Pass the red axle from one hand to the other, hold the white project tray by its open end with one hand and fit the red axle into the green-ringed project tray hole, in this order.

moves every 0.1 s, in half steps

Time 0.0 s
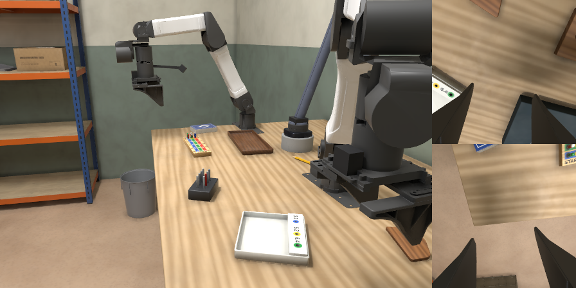C517 R451557557499600499525499403075 L561561347500600499525499403075

L500500500500500500497
L492500510501502502500
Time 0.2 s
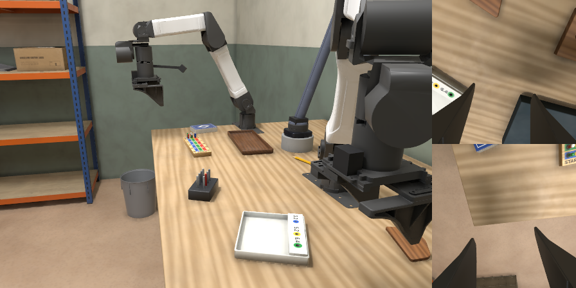C517 R451557557499600499525499403075 L560561347500600499525499403072

L482502524499504503493
L463504546499508506500
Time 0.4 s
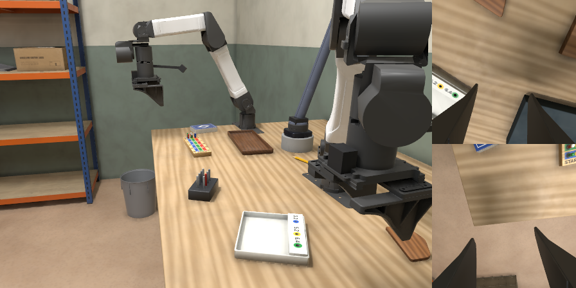C517 R451557557499600499525499403075 L559561349500600500524500403065

L442506568499512510493
L426506583501516512500
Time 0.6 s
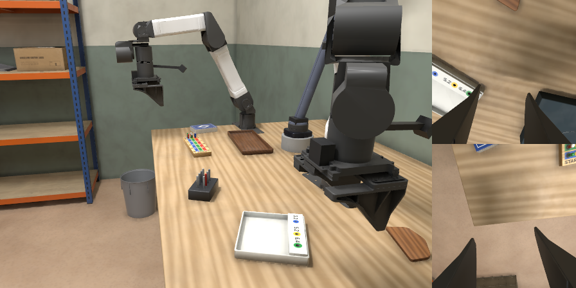C517 R451557557499600499525499403075 L555561354497600500520500402058

L421506591501516512493
L421506594501516512500
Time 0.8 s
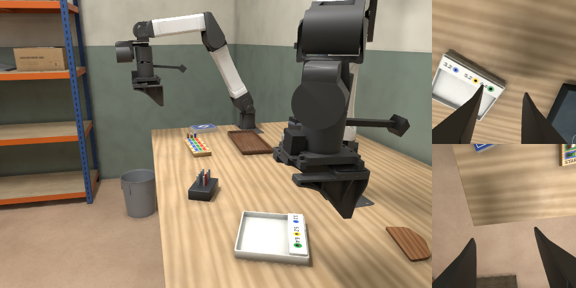C517 R451557557499600499525499403075 L548562362494600500515501401051

L422506595501516512493
L425506593501516512500
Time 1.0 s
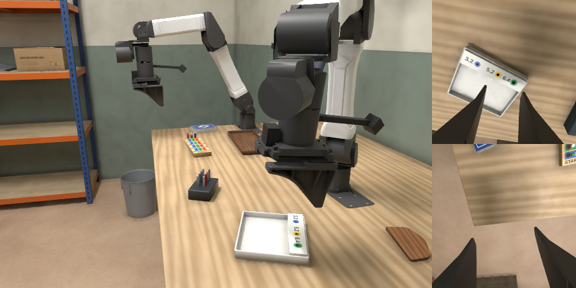C517 R451557557499600499525499403075 L538563374489599501508502400044

L427506592501516512494
L427506592501516512500
